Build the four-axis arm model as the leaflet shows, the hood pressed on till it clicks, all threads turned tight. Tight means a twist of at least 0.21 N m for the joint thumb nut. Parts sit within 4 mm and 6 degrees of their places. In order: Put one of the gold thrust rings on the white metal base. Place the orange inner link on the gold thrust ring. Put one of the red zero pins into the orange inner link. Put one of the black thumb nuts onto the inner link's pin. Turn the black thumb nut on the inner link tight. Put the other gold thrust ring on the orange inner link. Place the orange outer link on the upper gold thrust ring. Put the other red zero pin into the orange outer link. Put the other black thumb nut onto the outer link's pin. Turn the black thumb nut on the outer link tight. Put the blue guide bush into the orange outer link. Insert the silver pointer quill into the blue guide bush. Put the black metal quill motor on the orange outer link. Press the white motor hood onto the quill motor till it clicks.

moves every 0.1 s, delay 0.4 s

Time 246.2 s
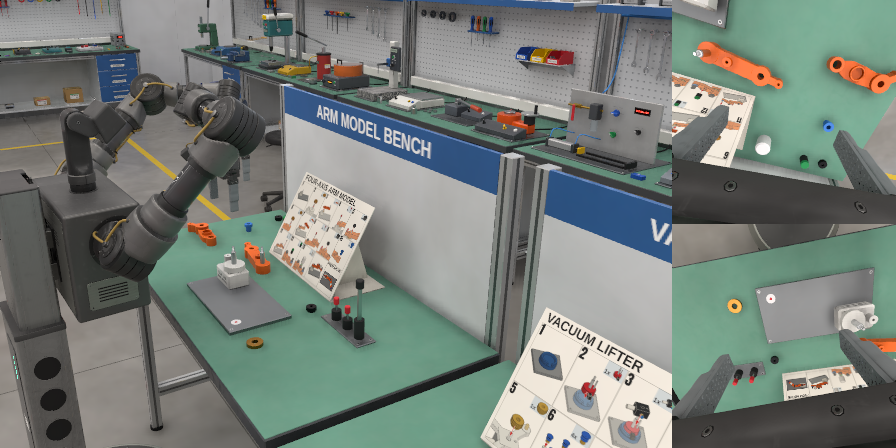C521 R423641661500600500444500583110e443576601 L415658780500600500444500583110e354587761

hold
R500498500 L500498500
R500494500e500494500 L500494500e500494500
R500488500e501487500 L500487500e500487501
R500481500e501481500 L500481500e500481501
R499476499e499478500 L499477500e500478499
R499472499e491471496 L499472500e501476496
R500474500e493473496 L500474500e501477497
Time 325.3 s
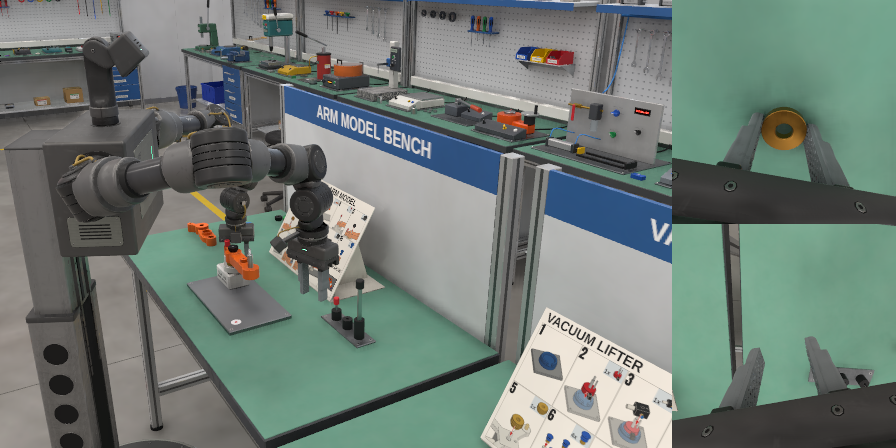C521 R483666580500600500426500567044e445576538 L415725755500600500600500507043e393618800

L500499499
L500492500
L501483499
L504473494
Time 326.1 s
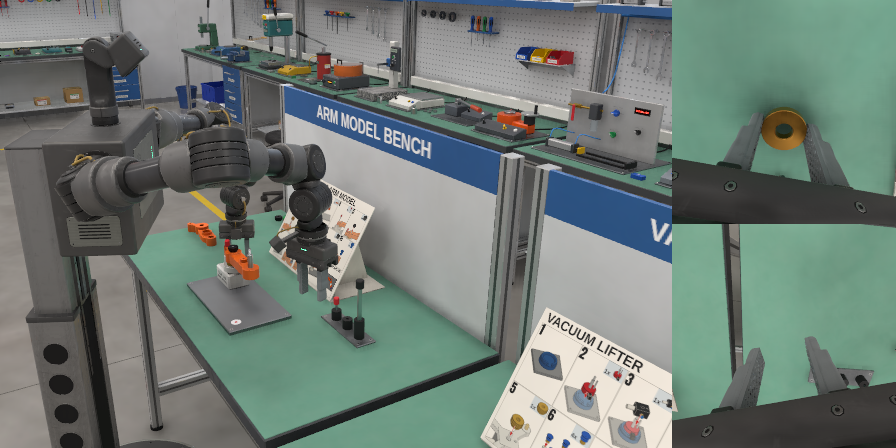C521 R483666581500600500425500566044e445576537 L415720755500600500600500507043e393617801

L524465465
L522466465
L521466463
L519467461e538465464
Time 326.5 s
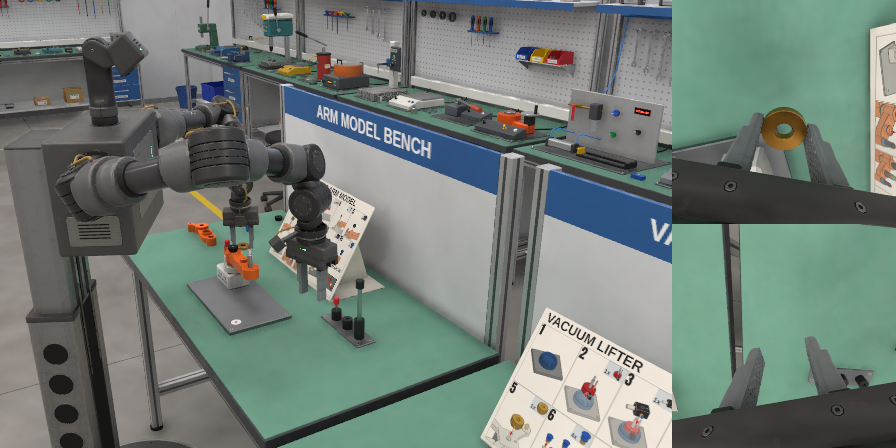C521 R483666581500600500425500566044e445576537 L422705745500600500600500507043e402611797

L516470459e536463459
L512473455e534468456
L508476452
L505478450
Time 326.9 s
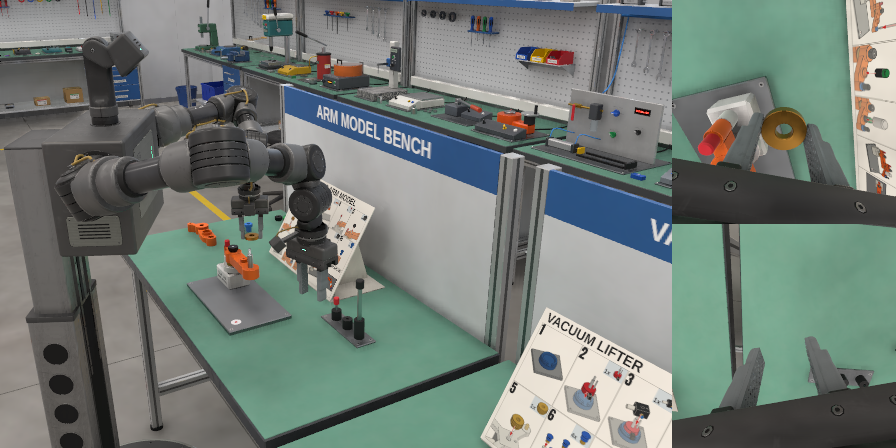C521 R483666581500600500425500566044e445576537 L431691730500600500600500507043e419600786

L502482450
L499484449
L497486450
L497490455e514488453
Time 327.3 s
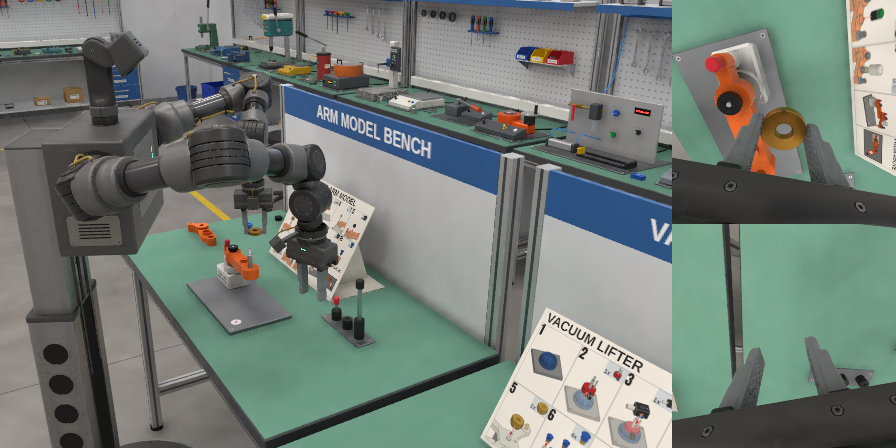C521 R483666581500600500425500566044e445575537 L436680711500600500600500507043e434587768

L498496463e511494462
L499505479e508504478
L500511493e505509490
L500509500
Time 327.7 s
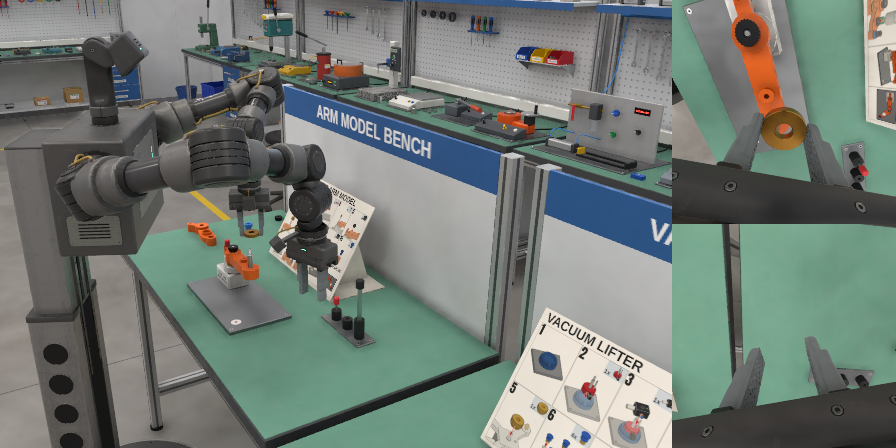C521 R483666581500600500425500566044e445576537 L436674692500600500600500507043e444580747

hold
L499500500500499500500
hold
L500499500500500500500
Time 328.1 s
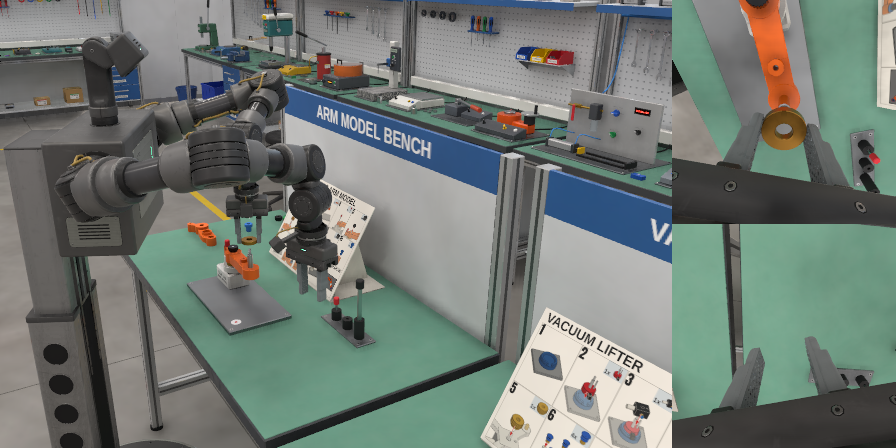C521 R483666580500600500425500566044e445576537 L435676682500600500600500507043e447581735

L500503501
L500510501
L499515501
L499517501
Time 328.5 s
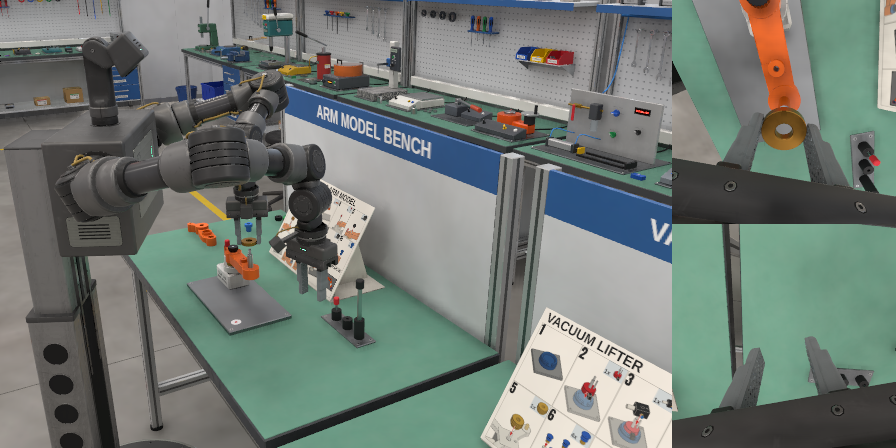C521 R482666580500600500425500566044e445576537 L435677682500600500600500508043e448581735

L499516500
L500513500
L500511500
L500512500
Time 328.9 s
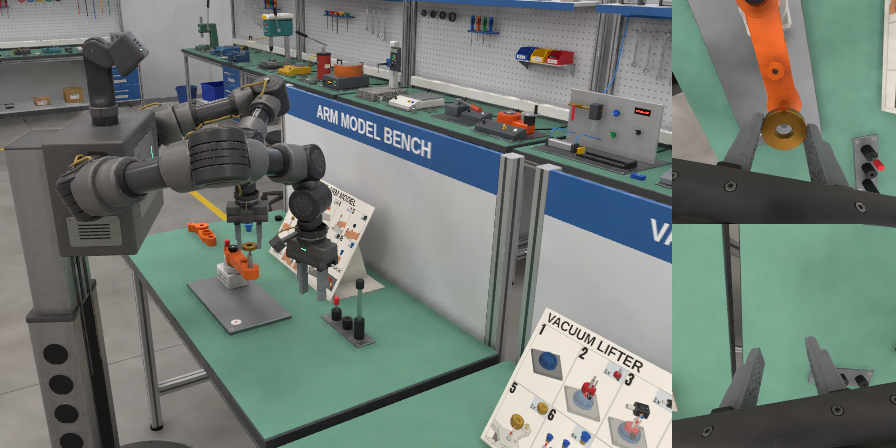C521 R483666581500600500425500566044e445576537 L435681682500600500600500507043e448585735

L500516500
L500518500
L500517500
L500512500
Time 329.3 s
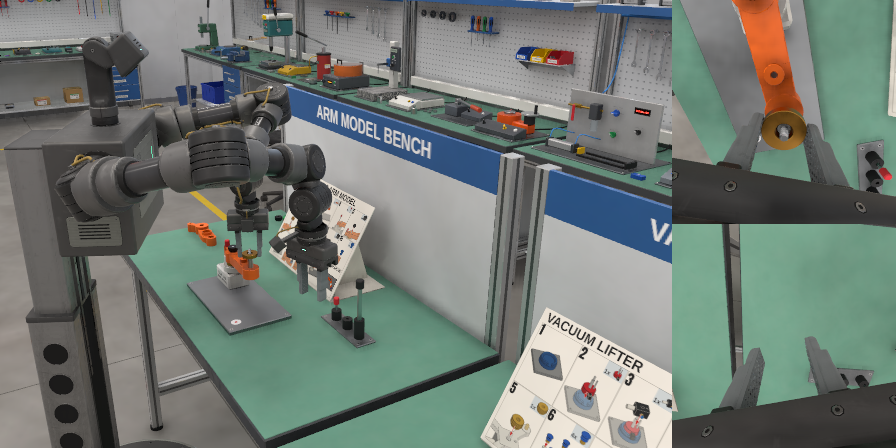C521 R483666581500600500425500566044e445576537 L435686682500600500600500507043e450590734

L499507500
hold
hold
L500502500500500500515
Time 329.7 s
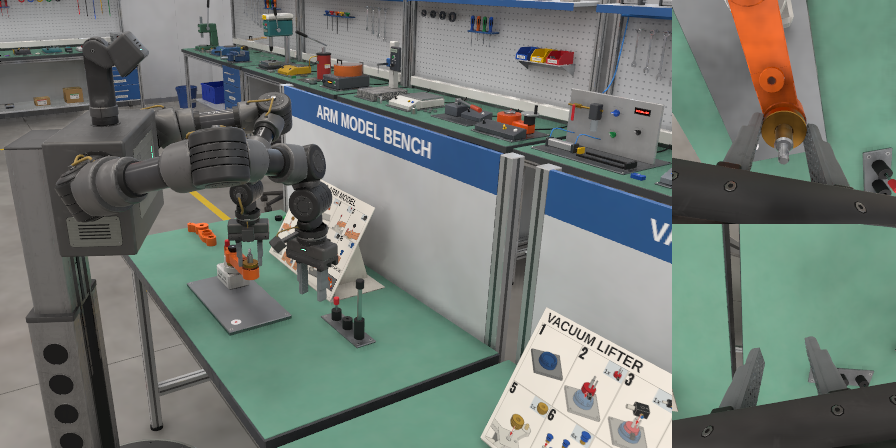C521 R483666581500600500425500566044e445576537 L435694682500600500600500507043e451597734

hold
hold
hold
L500495500
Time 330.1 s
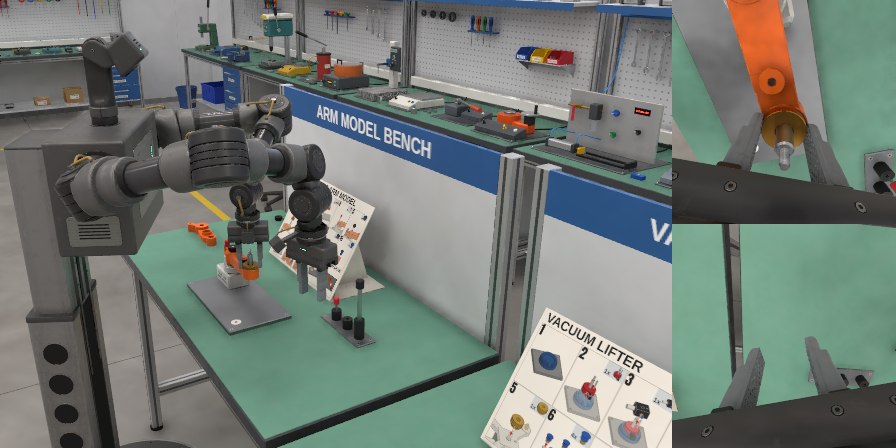C521 R483666581500600500425500566044e445576537 L435695682500600500600500507043e451598734

L500486500
L499475505e495475504
L498466512500499500500
L498469526500497500500
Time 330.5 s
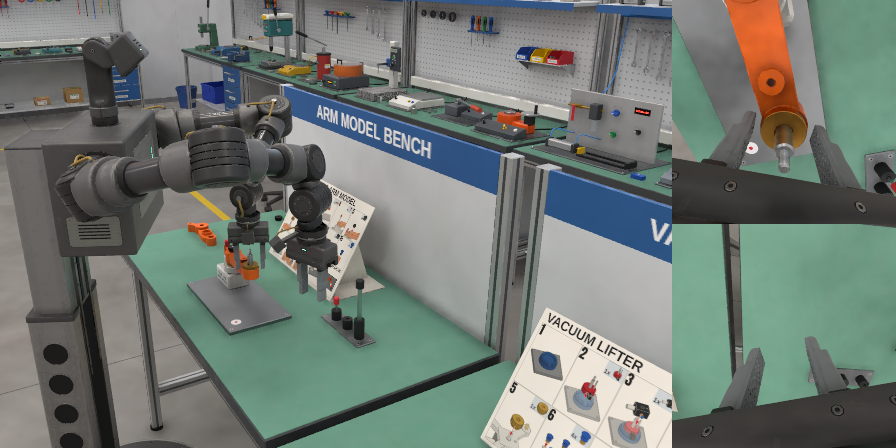C521 R483666581500600500425500566044e445576537 L435695682500600500600500507058e451599734

L497483543500496500500
L496497556500496500500
L496504559500496501500
L496505559500496501500e465506561
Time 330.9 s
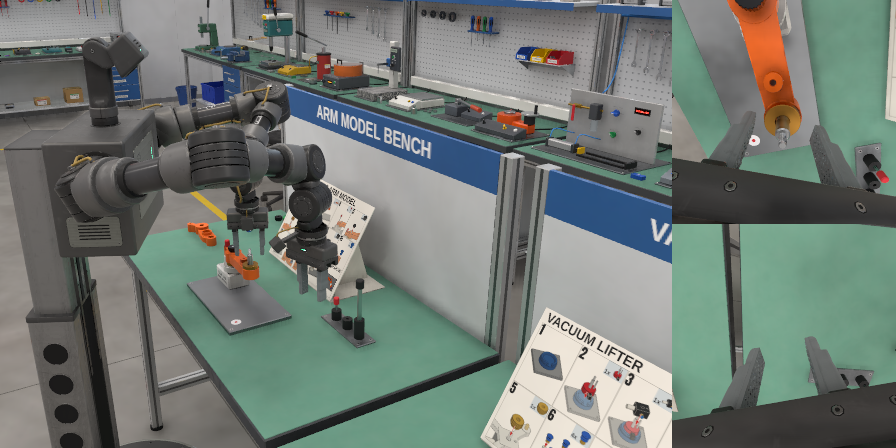C521 R483666580500600500425500566044e445576537 L435684685500600500600500508058e449590737

L496505558500496500500e459505559
L496505557501496500500
L495505558501496500500
L494505557500496500500
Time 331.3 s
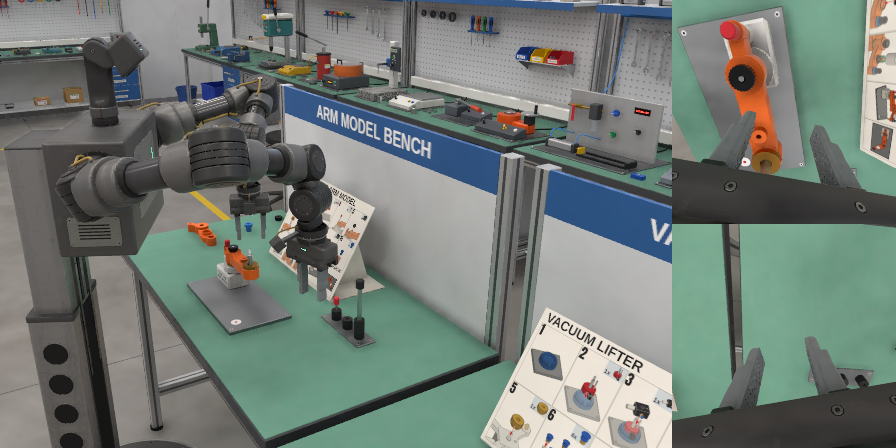C521 R483666581500600500425500566044e445576537 L433683708500600500599500514058e439588760

L491507558500496499500
L486509557501496500500
L481509555501496500500e441512531
L477510551501495500510
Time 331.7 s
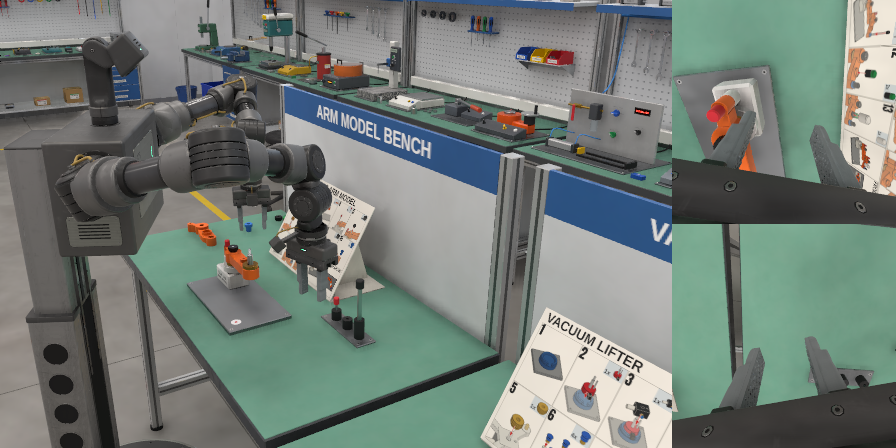C521 R483666580500600500425500566044e445576537 L432684729500600500598501519058e420591783

L473512549501495500500
L468513547501496500500
L464514545500496500500
L463515541500496499500
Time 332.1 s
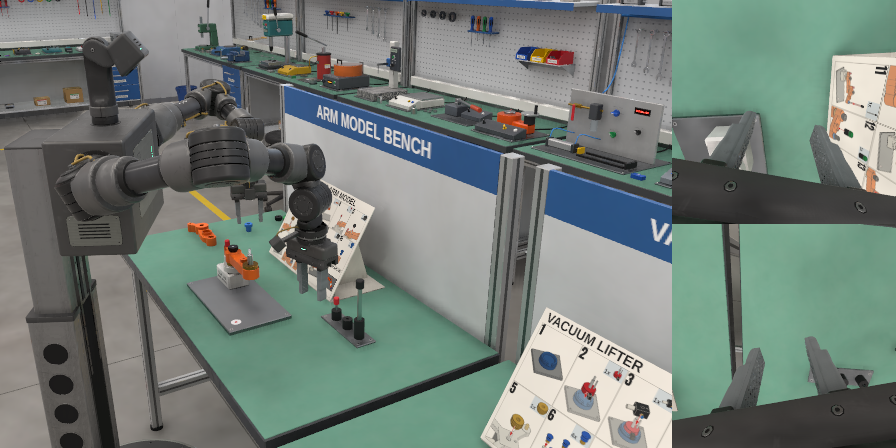C521 R483666581500600500425500566044e445576537 L425688756500600500597500526058e395597800

L462515540501496499500
L461515541501496500500e441513497
Re500500501 L461515540501496501500e448502494
L461514541501495500500e454497492
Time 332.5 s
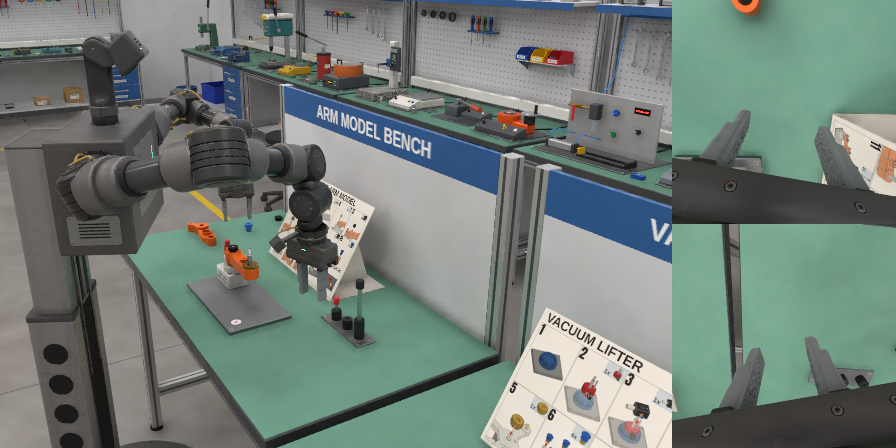C521 R483666581500600500425500566044e445575537 L411694775500600499595501532068e368605807

L462514541501496500500e459496491
L464515538500496500500e466497491
L468516533500496500500e475501492
L478517523
